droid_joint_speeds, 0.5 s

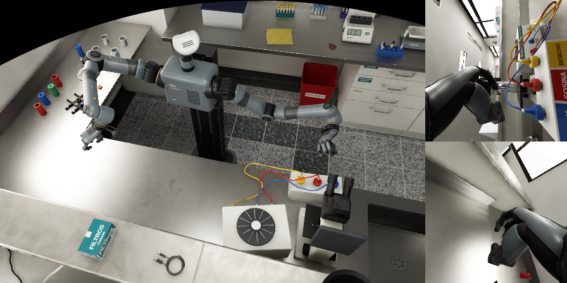R joints 115 86 -105 104 -109 86 -114, 554 -334 295, -10 -28 -95, 84 -54 7, 15, tips 17 24 108, 26 68 109, 6 44 75, -13 40 67. L joints -15 43 88 79 101 -85 -111, 240 799 245, 76 50 -42, -65 62 -44, 15, tips 18 -25 108, 26 -68 109, 6 -43 75, -13 -40 67. Torso joints 743. Base. Camera 1136 611 1520, -52 -25 -82, -34 94 -7

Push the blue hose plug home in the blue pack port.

[0.00, 0.00, 0.00, 0.00, 0.00, 0.00, 0.00, 0.84, 0.000, 0.000, 0.000, 0.000, 0.000, 0.000, 0.000, 0.000, 0.000, 0.000, 0.000, 0.000, -0.16, -0.26, 0.23, 0.44, 0.13, -0.14, 0.22, 0.84, 0.000, 0.000, 0.000, 0.000, 0.000, 0.000, 0.000, 0.000, 0.000, 0.000, 0.000, 0.000, 0.000, 0.000, 0.000, 0.000]
